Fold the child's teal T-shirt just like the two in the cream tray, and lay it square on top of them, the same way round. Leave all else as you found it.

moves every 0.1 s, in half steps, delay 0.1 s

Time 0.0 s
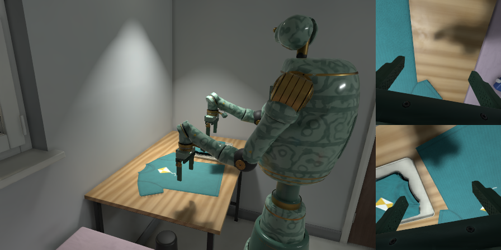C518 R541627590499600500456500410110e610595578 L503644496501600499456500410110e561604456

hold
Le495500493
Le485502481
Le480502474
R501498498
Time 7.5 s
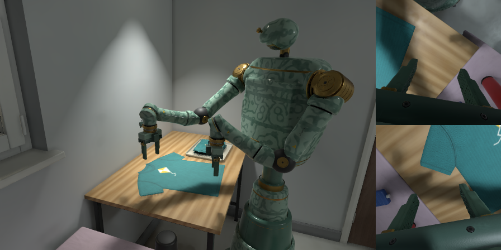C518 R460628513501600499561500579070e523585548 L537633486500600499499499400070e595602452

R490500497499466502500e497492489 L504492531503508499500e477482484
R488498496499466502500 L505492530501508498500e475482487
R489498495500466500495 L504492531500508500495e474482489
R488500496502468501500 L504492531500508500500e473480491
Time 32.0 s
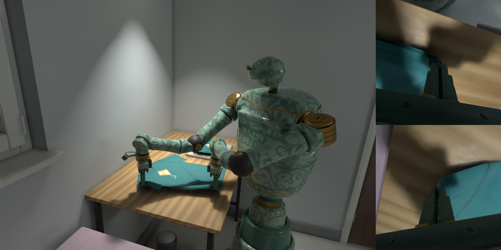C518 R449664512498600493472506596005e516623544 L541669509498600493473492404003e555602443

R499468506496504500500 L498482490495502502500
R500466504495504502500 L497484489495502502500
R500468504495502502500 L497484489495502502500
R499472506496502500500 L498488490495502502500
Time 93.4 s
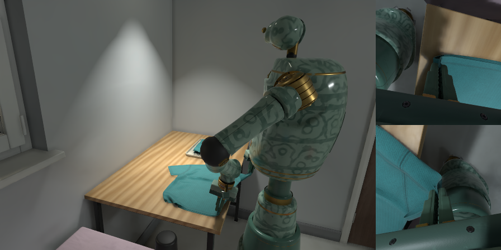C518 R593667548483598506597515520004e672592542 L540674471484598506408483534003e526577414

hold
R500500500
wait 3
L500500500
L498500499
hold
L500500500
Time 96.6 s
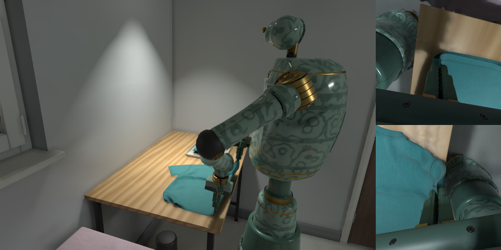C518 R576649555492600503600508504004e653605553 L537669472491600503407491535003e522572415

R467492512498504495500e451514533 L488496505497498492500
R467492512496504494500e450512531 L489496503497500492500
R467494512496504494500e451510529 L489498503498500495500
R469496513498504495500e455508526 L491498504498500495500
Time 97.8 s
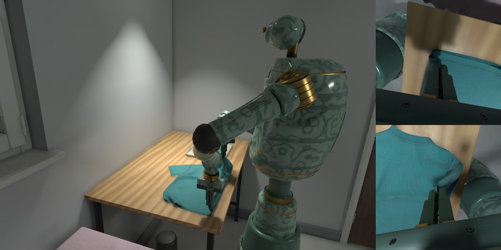C518 R557647562500600500600500500004e627610566 L531669474499600500406499535003e520569419

R470514510500496500500 L492504503
R470516510500496500500 L492504503
R475516510502496501500 L492504503
R478514509501496503500 L494504504
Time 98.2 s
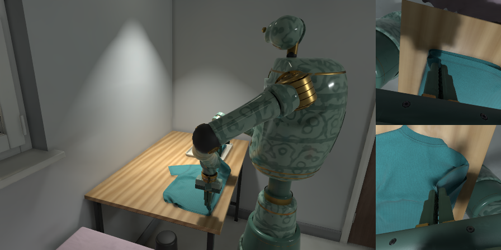C518 R550650564500600500600500504004e621610565 L529670475499600500406499534003e520569420

R484510505 L496502503
R488506505500498500500 L497502501
hold
hold
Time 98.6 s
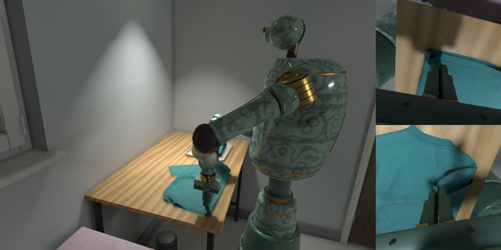C518 R546653566500600500600500506004e617610563 L527670475499600500406499535003e520569420

hold
hold
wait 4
R500500500
R497502501
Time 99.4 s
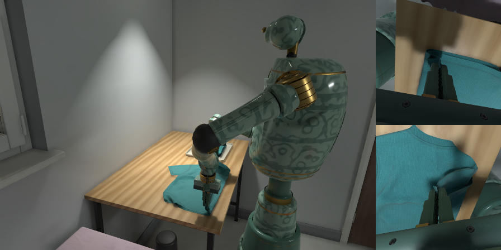C518 R545653566500600500600500507004e617610564 L527671475499600500406499534003e520569420

R497506501 L500500500
R495510502500498500500 L497502501
R492512503500496500500
R488514505500496500500 L497504501
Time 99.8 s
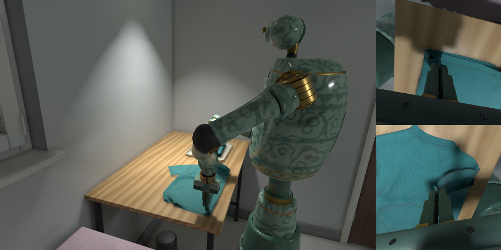C518 R544655566500600500600500508004e617611563 L527671475499600500406499534003e520569421

R488518505500496500500 L496504503
R487520504500496500500 L496504503
R487520504500494500500e487500498 L495504502
R487520504e489500499 L496506500
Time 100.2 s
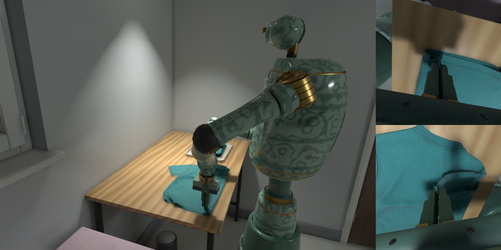C518 R541659567500600500599500511004e614611561 L526672476499600500406500534003e520570421

R486520506500496500500 L496504500
R486520506499496502500 L496504503
R487518504501494503500 L495504502
R487518504502494501500 L495504502
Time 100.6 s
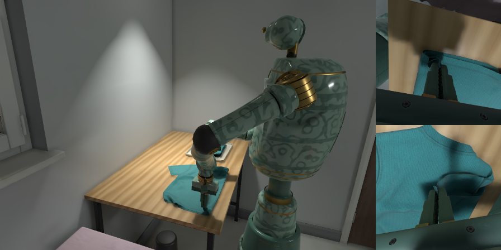C518 R538663568500600500599500514004e611611560 L525673476499600500406500534003e520570422

R487520504500496500500e483500485 L496504503
R486520506500496500500e481500479 L496504503
R487518504500496500500e483498480 L497504501
R488516505500496500500e486498488 L496504500
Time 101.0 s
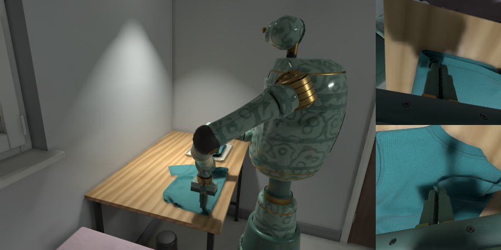C518 R535667569500600500598500518004e608611557 L524674476499600500406499535003e520571423

R492514503500496500500 L497504501
R494510504
R495506502502498501500 L500500500
R497504501 L498500499
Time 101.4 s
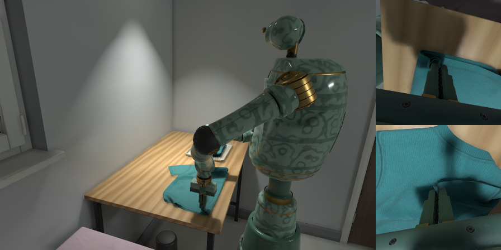C518 R533670570500600500598500520004e605610556 L523675477499600500406499534003e521571423

hold
hold
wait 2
R500502500
R500504500 L503502499
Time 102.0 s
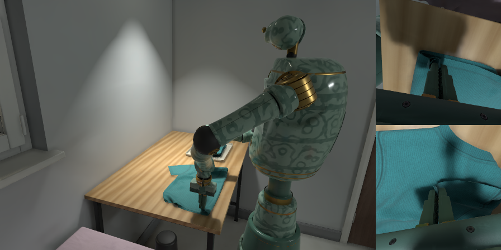C518 R533671570500600501598500520004e605610556 L523675477499600500406499534003e521571423

R499508502 L502504501
R499512502 L500506500
R499516502 L500508500
R499518502e491498486 L503510499
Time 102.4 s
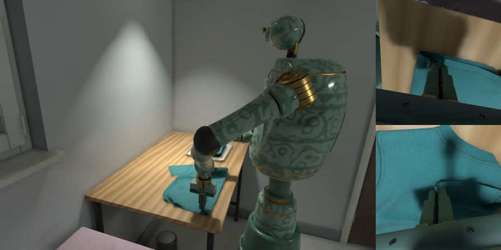C518 R533673570500600500598500520004e604610555 L523676477499600500406499534003e521572423

R498516504e489498481 L503508499
R499514502e490498484 L501506498
R498510499e494500490 L500504500
R499508502e496500495 L500504500
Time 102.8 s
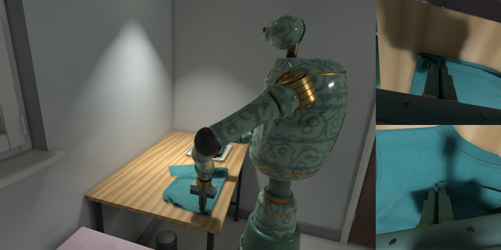C518 R533676571500600500598500520004e602610552 L523678476499600500406500534003e521573424

hold
R500500500
hold
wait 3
R498500499500500500505 L499498502500500500510
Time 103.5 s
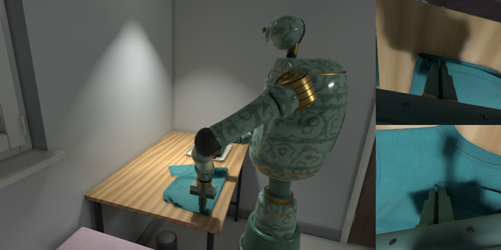C518 R532677571500600501598500520004e602610551 L523678476499600500406499534003e522573424

R494500499500500500519 L495498502500500500520
R489498499 L491500504
R486498497500500500521 L486500506500500500521
R480498494 L480498508
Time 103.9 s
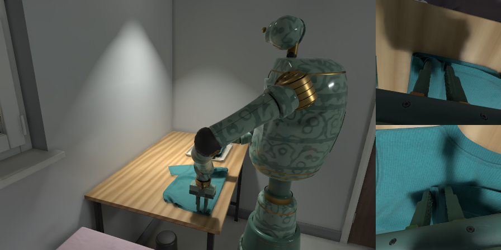C518 R531677571500600500598500520023e601609551 L522678477499600500406499535023e522573425

R478498495500500500516 L478496507500500500516e494492512
R479496496 L481496506
R487496498 L486496506
R494494499 L494494504
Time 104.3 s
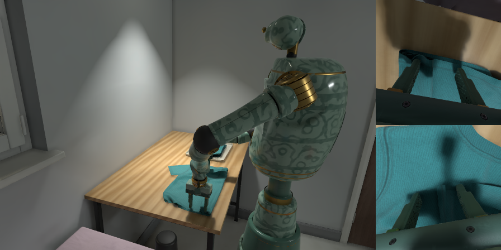C518 R527677570500600500598500520060e596608551 L518678478499600500406500535060e521572427

R498492499 L497492501
R501488498 L498490499
R501486498 L497486501
R502484501 L497482501
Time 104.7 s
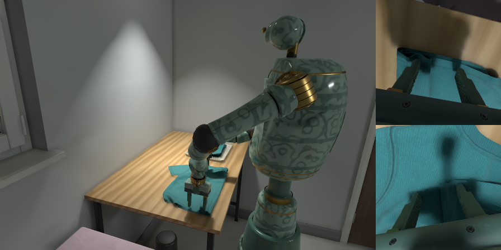C518 R526675569500600500598500520060e596608551 L517676479500600500406500535060e520571427

R502482501 L499480502
R502480501 L500480500
R502476501 L500478500
R502474501 L500474500
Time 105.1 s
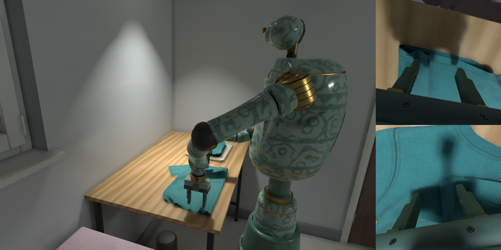C518 R526672569500600500598500520060e597608552 L517673479499600500406499535060e519569426

R503472499 L502472501
R504470500 L500470500
R504468500 L498468499
R504472500 L501472498
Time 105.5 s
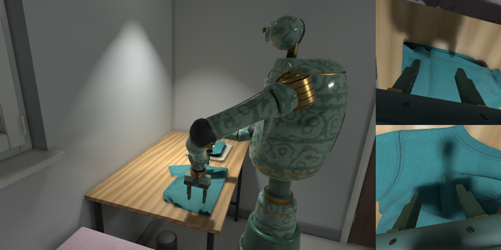C518 R527666570500600501598500520060e598609553 L516667479499600500406499535060e517565424

R504476500e505500516 L501474498
R503480499 L502480501
R502486501 L500486500
R502492501 L500492500
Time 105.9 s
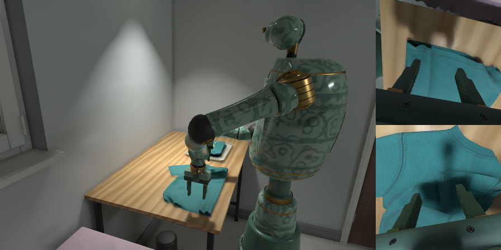C518 R527661570500600501598500520060e599609556 L517661479499600500406499535060e516562422

hold
hold
hold
R506498501500496500500 L496498503
R513498500500490500497 L491494504
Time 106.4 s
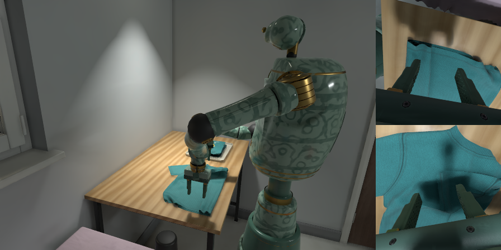C518 R528660570500600500598500520060e599609556 L516661479499600500406499535060e516561422

R520500501500484500500 L486492506
R526500502500480500497 L481490511
R535500502498474499500 L475488514
R540502500498468499500 L469486516
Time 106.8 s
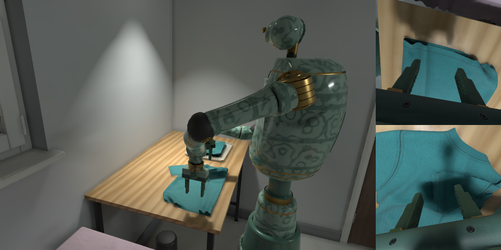C518 R531660570500600501595500530054e603610558 L514659480500600500406500535060e516561423

R540504500500468500500 L467486517
R538504501500468500495 L466488518
R538504501500468500500 L466490518
R536504500498468499497e535502502 L466492518
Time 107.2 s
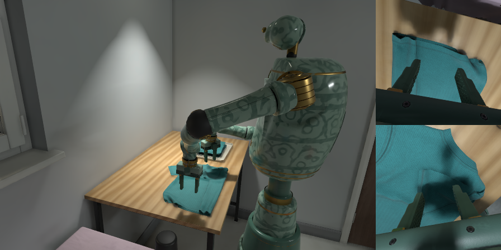C518 R539660570500600501586500551049e612610561 L507657484500600500406500535060e515559426

R534504499498466499500e532502499 L465494520
R531504500500468500500e529502497 L463494519
R530506499500470500500e530502490 L462496521
R530508499500472500496e528502485 L460498520
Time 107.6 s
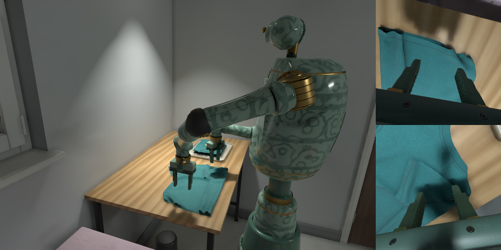C518 R546661570500600500571500570046e619611562 L499655488500600500406500535060e515559431

R530510499500474500500e527500491 L458502525
R530512498500474500497e530498499 L454504528
R530514499500476500500e527500491 L450504531
R527516500500476500500e523500481 L453504530
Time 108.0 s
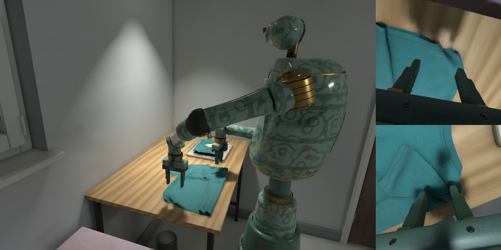C518 R553663570500600500556500583039e625611560 L490656493500600500406500535060e516562438

R523518498500476500500e519500485 L458506525
R519520498500476500497 L461506523
R512526499500480500500 L474506516
R507528499500486500500e499502484 L483504511
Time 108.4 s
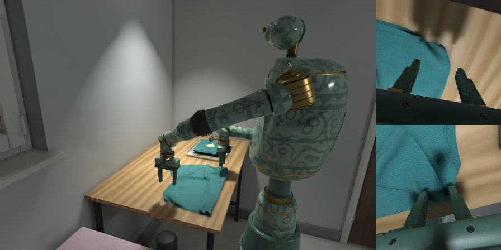C518 R557667570500600500543500590036e629611558 L482657498500600500406500535060e519565449

R503530499500492500500e492504467 L490506506
R501532498 L492506503
R501528498 L496504500
R502518501 L497502501
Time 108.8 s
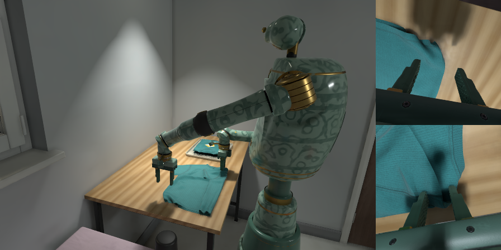C518 R558674570500600500534500594036e629611553 L479659500500600500406500535060e521567455

R502510501
hold
L501500498
hold
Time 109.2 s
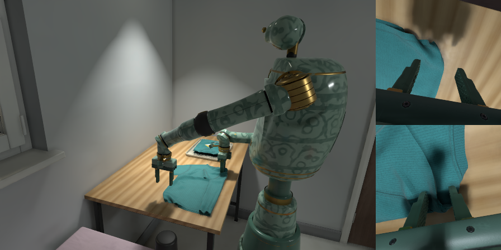C518 R558677570500600500534500594036e628611552 L478659500500600500406500535060e522568455

R501498498500500500493
R499498497
R498500495500500500496
R498500495
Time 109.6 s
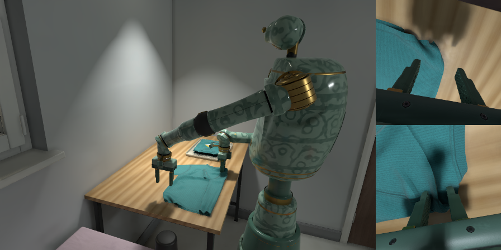C518 R558677570500600500534500594029e628611552 L478659500500600500406500535060e522568455

R498500495500500500494
R498500495
R498500495500500500495
R498498495
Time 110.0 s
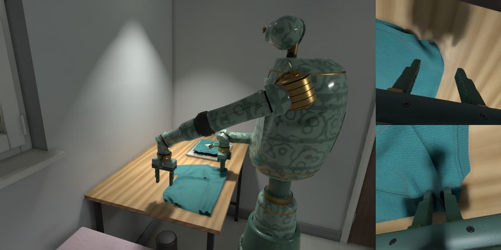C518 R558677569500600500534500594019e628611551 L478659500500600500406500535060e522568455

R498498495500500500496
hold
R499500497500500500497
R498500495
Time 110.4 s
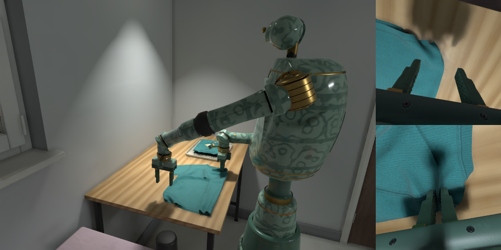C518 R557677568500600500534500594010e628612551 L478659500500600500406500535060e522568455

R498500495500500500495
R498500495
R498500495
hold
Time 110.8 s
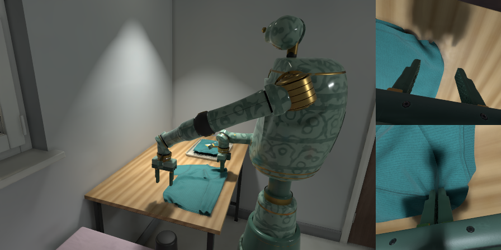C518 R557677567500600500534500594002e627612550 L478659500500600500406500535060e522568455

hold
hold
R501496498
R503492499
R503488499
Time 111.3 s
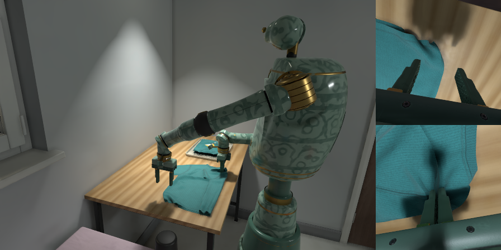C518 R557677566500600500534500594002e627612550 L478659500500600500406500535060e522568455

R504486500
R506482501
R505480503
R505478503
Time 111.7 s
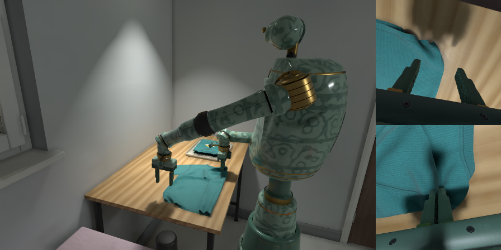C518 R557674566500600500534500594002e629611551 L478659500500600500406500535060e522568455

R505478503
R508478502
R507478504
R509480505
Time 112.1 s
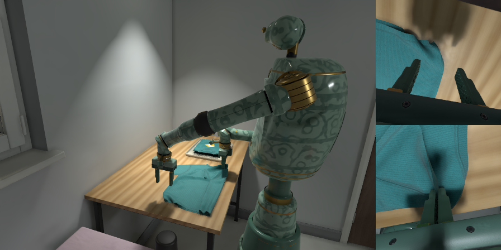C518 R558670567500600500534500594002e630611552 L478659500500600500406500535060e522568455

R509480505
R509480505
R508478506
R510480507
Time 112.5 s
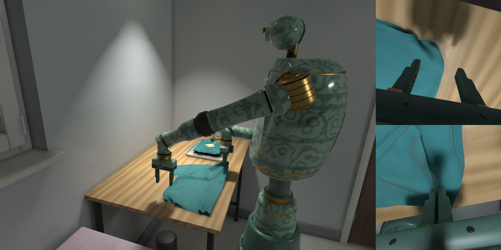C518 R560665568500600500534500594002e632611555 L478659500500600500406500535060e522568455

R510480507
R510482507
R508486506
R504490505
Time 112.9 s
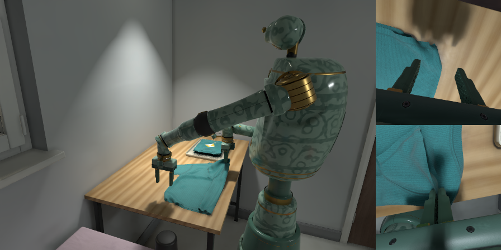C518 R562661569500600500534500594002e634610557 L478659500500600500406500535060e522568455

R504492505
hold
hold
hold
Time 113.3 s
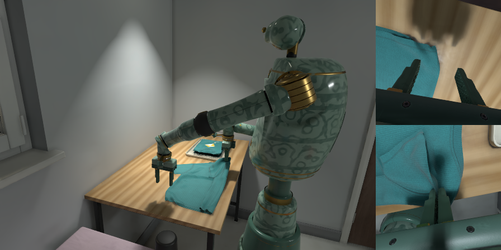C518 R563659570500600500534500594002e635610559 L478659500500600500406500535060e522568455

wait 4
R500502500
R498506499
R498512499
R496516498
R496518498
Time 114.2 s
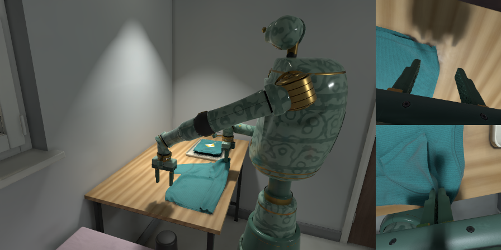C518 R563661570500600500534500594002e635610558 L478659500500600500406500535060e522568455

R495522497
R494524499
R494524499
R494524499
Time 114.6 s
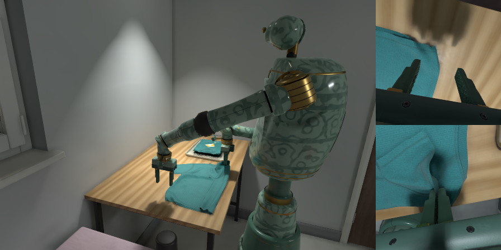C518 R562666570500600500534500594002e633611555 L478659500500600500406500535060e522568455

R496524500
R496524500
R496522498
R496520498
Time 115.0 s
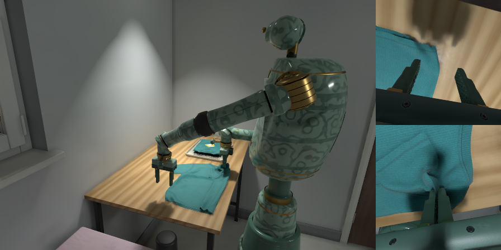C518 R560671570500600500534500594002e631611553 L478659500500600500406500535060e522568455

R496518498
R496512500
R498508499
hold
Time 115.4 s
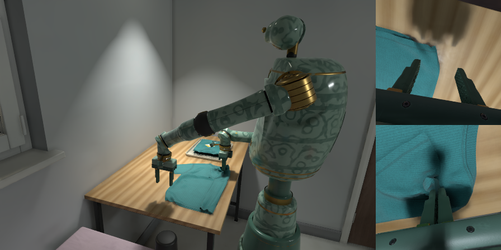C518 R559675570500600500534500594002e630611551 L478659500500600500406500535060e522568455

hold
hold
R501500503500500500510
hold
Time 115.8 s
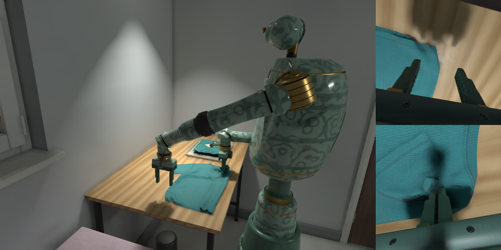C518 R559675570500600500534500594002e629611551 L478659500500600500406500535060e522568455

R502500505
R502498505500500500506
hold
R501500503
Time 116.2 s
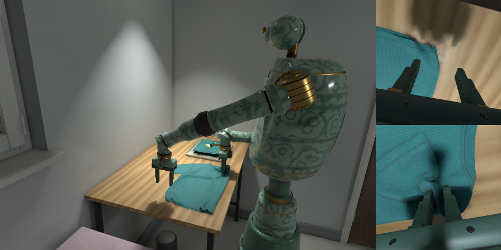C518 R560675571500600500534500594018e629611551 L478659500500600500406500535060e522568455

hold
hold
hold
R501496498500500500496
R501494498500500500493
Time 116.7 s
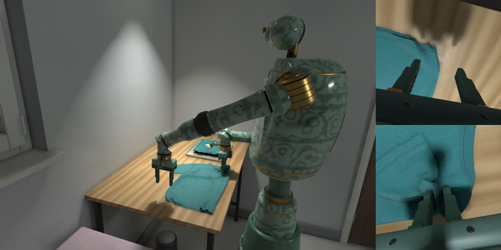C518 R560675571500600500534500594018e629611551 L478659500500600500406500535060e522568455

R502494501
R502496501
hold
R500498500
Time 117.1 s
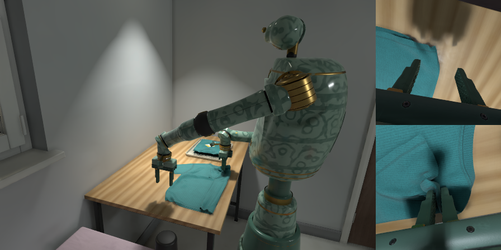C518 R560674571500600500534500594011e630611552 L478659500500600500406500535060e522568455

R500498500500500500496
hold
R500500500500500500495
hold
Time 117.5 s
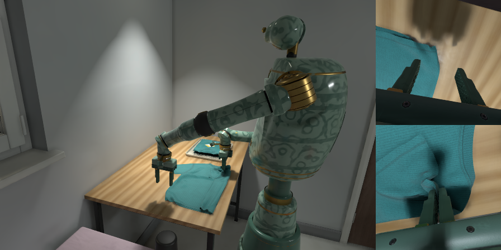C518 R560674571500600500534500594002e630611552 L478659500500600500406500535060e522568455

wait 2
R500496500501500503500
R500492500
R501488503502500505500
R502486505503500508500
